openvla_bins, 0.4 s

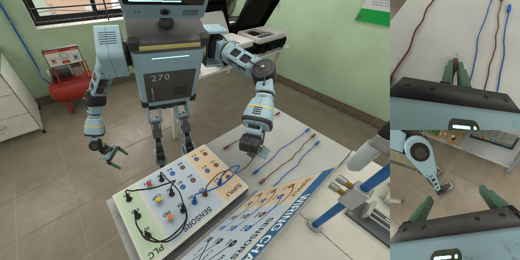R -508 214 1255, 66 59 47, -15 71 -69, 110. L 306 98 856, 46 22 86, 73 46 -51, 12. Base. Camera 1512, 3 -73 -69

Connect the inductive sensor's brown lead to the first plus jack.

128 128 128 128 128 128 255 100 121 92 42 103 129 0 128 128 128
